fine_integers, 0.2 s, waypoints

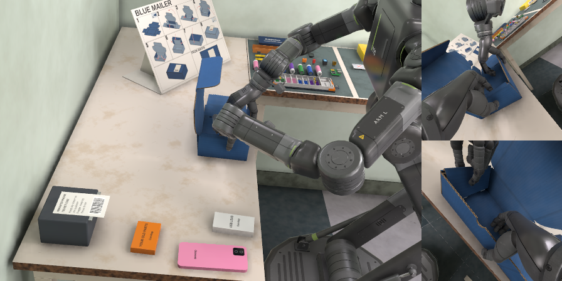R 414 -63 840, -8 -3 -100, 94 33 -9, 55, tips 16 13 124, 20 87 124, 4 79 125, -12 79 121, -27 81 109. L 449 95 875, 1 -25 -97, -3 97 -25, 9, tips 15 -31 124, 16 -65 124, 7 -45 64, -10 -40 60, -22 -40 55. Base. Camera 495 1344 1694, 1 -84 -55, -99 -6 9
41362,-6272,83958,-17890,-25148,1063,5507,1562,1332,12420,1960,8741,12412,392,7936,12462,-1231,7894,12143,-2744,8096,10911,44879,9469,87499,-440,31090,-4008,880,1542,-3096,12418,1600,-6476,12401,665,-4476,6427,-988,-4041,6034,-2158,-3973,5457,0,0,0

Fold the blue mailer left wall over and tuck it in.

40742,-6477,82451,-17662,-24951,1807,5437,1549,1432,12414,2136,8604,12520,388,7960,12487,-1234,7875,12140,-2743,8062,10909,44903,9372,87857,-454,31306,-2226,959,1594,-3009,12316,1605,-6631,12411,665,-4447,6396,-997,-4046,6073,-2124,-3968,5468,-4,24,13
